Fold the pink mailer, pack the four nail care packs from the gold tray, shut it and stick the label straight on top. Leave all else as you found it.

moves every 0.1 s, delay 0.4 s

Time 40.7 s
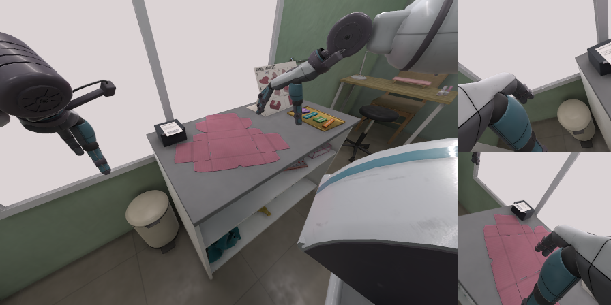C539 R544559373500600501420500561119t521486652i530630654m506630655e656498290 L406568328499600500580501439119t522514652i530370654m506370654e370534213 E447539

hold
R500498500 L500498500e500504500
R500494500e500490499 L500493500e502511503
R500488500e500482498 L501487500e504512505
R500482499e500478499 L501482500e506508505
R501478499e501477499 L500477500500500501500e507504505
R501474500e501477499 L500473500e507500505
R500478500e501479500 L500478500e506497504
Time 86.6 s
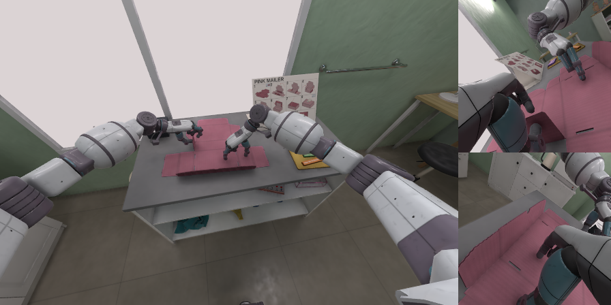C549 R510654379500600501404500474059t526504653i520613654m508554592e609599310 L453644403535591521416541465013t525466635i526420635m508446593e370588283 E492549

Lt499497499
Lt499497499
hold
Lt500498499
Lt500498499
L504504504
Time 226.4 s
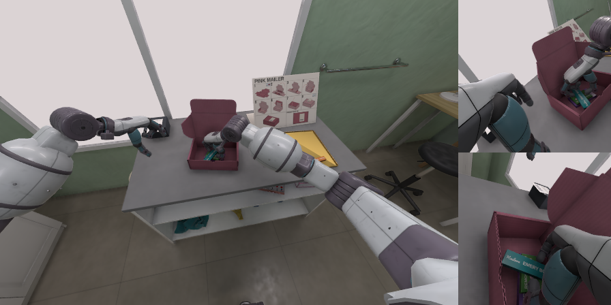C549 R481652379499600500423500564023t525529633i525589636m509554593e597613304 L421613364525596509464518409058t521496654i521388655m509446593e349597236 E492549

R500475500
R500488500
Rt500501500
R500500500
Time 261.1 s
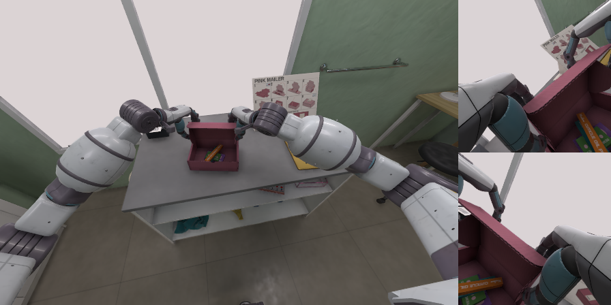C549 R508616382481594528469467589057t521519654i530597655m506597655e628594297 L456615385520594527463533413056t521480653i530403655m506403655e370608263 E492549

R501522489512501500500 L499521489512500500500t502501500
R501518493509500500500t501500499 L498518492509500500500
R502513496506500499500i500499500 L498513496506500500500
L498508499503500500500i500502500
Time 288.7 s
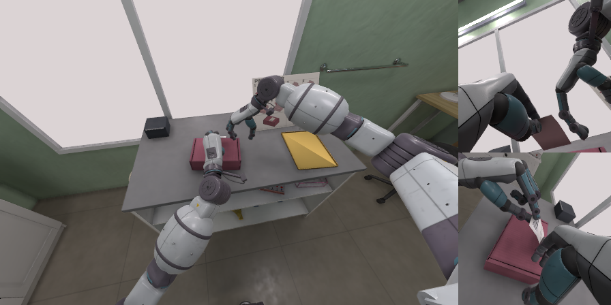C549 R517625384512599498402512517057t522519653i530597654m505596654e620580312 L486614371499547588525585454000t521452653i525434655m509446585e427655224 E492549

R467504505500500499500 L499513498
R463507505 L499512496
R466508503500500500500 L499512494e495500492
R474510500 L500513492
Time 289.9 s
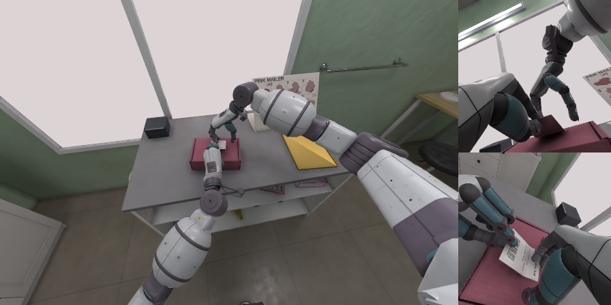C549 R495634387513599498402513517057t522519653i530597654m505596654e603586320 L485628366498544590521588457000t522452653i525434655m509446585e425655215 E492549

hold
Ri500503501m500504501
Ri500504501
hold
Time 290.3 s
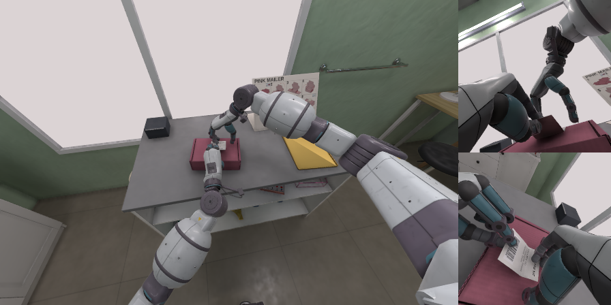C549 R495635387511599498402511517055t522519653i530595654m505595654e603587319 L485629366499544590521588457000t522452653i525434655m509446585e425655215 E492549

Rm500504502 L499500502
Ri500505501m500504502
Rm500505502
Ri500505501
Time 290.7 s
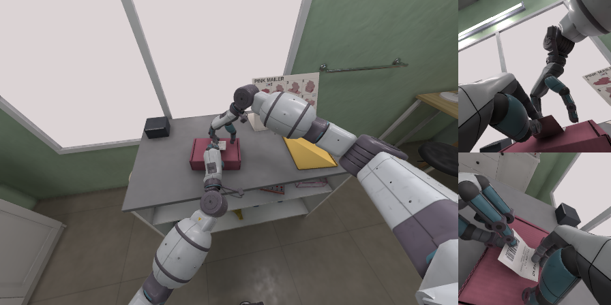C549 R495635387510599498402511517055t522519653i530595654m506595654e603587319 L485628366499544590521588457000t522452653i525434655m509446585e425655215 E492549

hold
Ri500505501 Li500502500
Ri500506501 Lt500499500i500501500
Lt500501500i500500499
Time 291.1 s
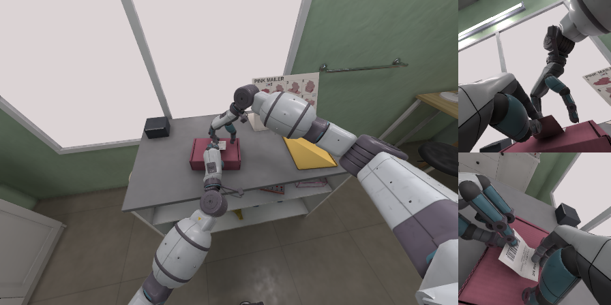C549 R495635387510599498402510517056t522519653i530595655m506596654e603587319 L485628366499544590521588457000t522452653i525434655m509446585e425655215 E492549

Li500499500
Rm499505501 Lt500501500i500498500
Ri500506500 Lt500502500
Ri500507500 Lt500504500i500497500
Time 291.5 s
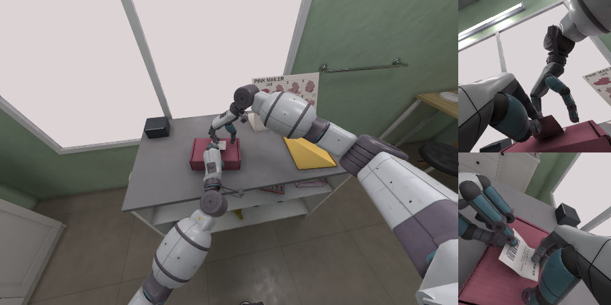C549 R495634387510599499402510517056t522519653i530595655m506596654e603587319 L485628366499544590521588457000t522452653i525434655m509446585e425655215 E492549

Lt500509500i499492500m500500502
Lt500514500i498488500m500500505
Lt500517500i498487500m500500506
Ri500507501m500505502 Lt501518499i499488500m500500503
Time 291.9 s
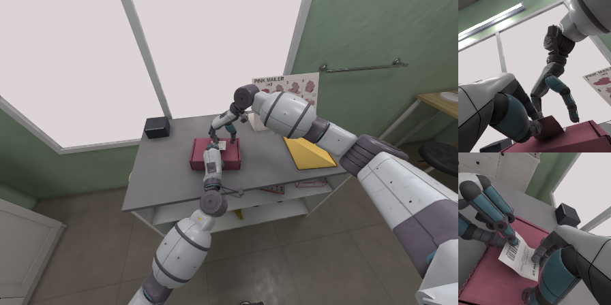C549 R495634387510599498402510517056t522519653i530596655m506596654e603587319 L485628366499544590521588457000t522454653i525433655m509446585e425655215 E492549

Lt502514499i499492500m500500503
Ri500508501 Lt502510500m500500502
Rm500506502 Lt503505500
Lt503501501m500500501
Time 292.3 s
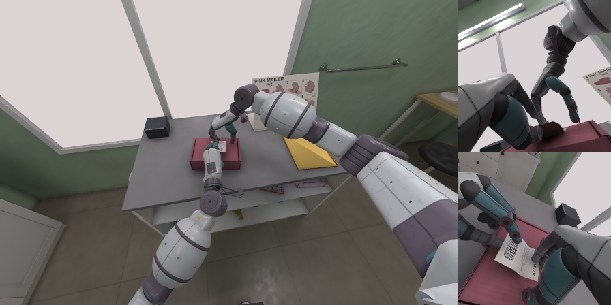C549 R495635387510599498402511517056t522519653i530596654m506596654e603587319 L485628366498544590521588457011t520466653i523422655m509446589e425655215 E492549

Lt503498501
Lt503497501
L500502501t503496501
Ri501508500m499504502 Lt502495501
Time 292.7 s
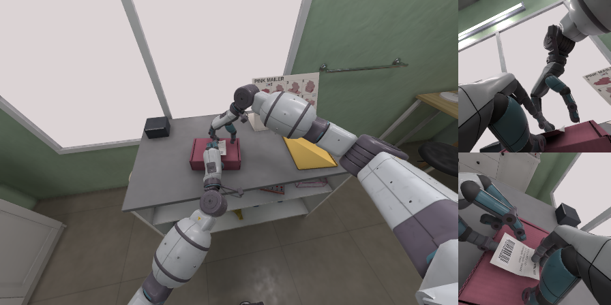C549 R495634387510599499402511516057t522519653i530596655m506597655e603587319 L485628367498544590521588457028t520479652i523414655m509446592e424655215 E492549

Lt502496501
Lt501496500
Lt501497500
Ri500504500 Lt500498500
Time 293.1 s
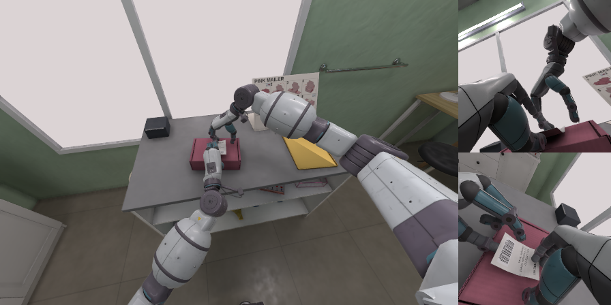C549 R495634387510599499402510517057t522519653i530596655m506597655e603587319 L485628366499544590521588457025t522476653i523414655m509446592e425655215 E492549

Rm500505501
Ri500503500
hold
Ri499502500 Lt499500500
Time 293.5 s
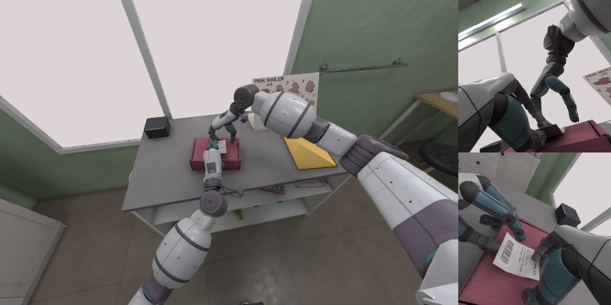C549 R495634387510599499402510516058t522519653i530599655m506597655e603587319 L485628366499544590521588457020t523471654i523414655m509446592e425655215 E492549

hold
Ri499501500 Lt499500499
R501509501
Lt498500499
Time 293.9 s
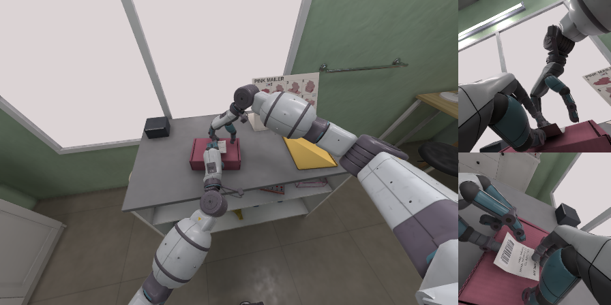C549 R495634387510599499402510517058t522519653i530599654m506597654e603587319 L485628366499544590521588457020t523470654i523414655m509446592e425655215 E492549

Ri499500501m500505502
hold
Ri499499501 Lt498500500
Ri499499500 L499502502
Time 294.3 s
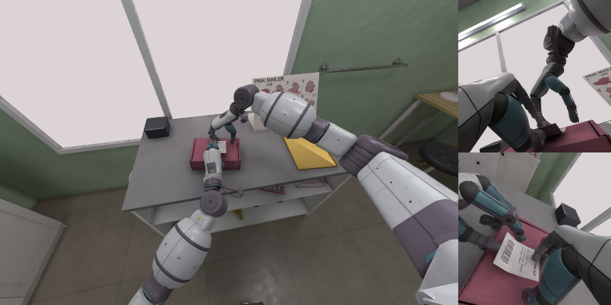C549 R495635387510599499402510516058t522519653i530599654m506597654e603588319 L485628366499544590521588457020t522470653i523414655m509446592e425655215 E492549

hold
Ri499499500 Lt498500500
Ri499498500 Lt499500500
Lt501499501
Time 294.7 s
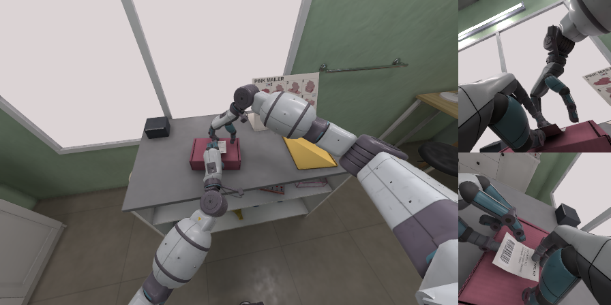C549 R495634387510599498402510516058t522519653i530598655m506597655e603587319 L485628366499544590521588457020t522471653i523414655m509446592e425655215 E492549

hold
Ri499498500 Lt501499500
L500501501
Ri499497500 L500500499
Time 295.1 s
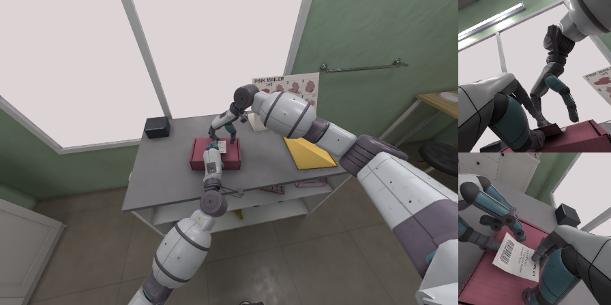C549 R495634387510599498402510516057t522519653i530598655m506596655e603588319 L485629367499544590522588457020t520471653i523414655m509446592e425655215 E492549

L500500496
Rm501506501 L500499492
L500497488
L498496486
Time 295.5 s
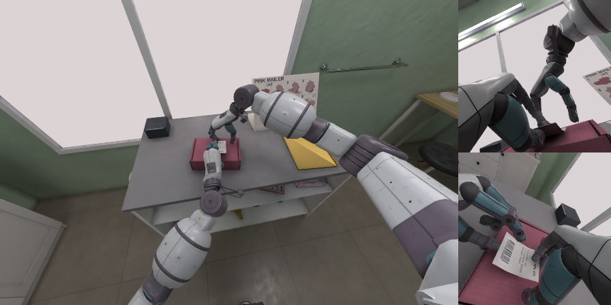C549 R495634387510599499402510516057t522519653i530598655m506596655e603588319 L485629366499544590521588457019t521470653i523414655m509446592e425655215 E492549

Ri500497500 L494493484e489498488
L487487481
Rm499505502 L479481478499500501500
L471478479496500500500e471491485
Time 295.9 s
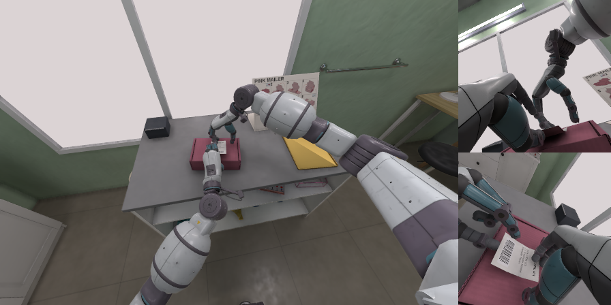C549 R495634387510599498402510517057t522519653i530597655m506597654e603588319 L485627362499544590521588457019t521470653i523414655m509446592e424655210 E492549

L464478483493500500500e463488493
Ri500497500 L459480490489500500500e455484504
L456483496485500500500e451480514
L456483499484500500500e449476520
